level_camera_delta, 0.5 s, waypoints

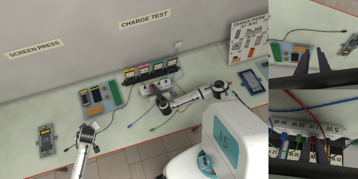R 39 1159 584, -24 53 81, -96 -1 -27, 15. L -327 1024 266, -28 90 33, -76 0 -65, 25. Base. Camera 1215, -7 90 44, 100 7 0

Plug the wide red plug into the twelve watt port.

R500501500500500500515 L499501502500500500500 B500500500
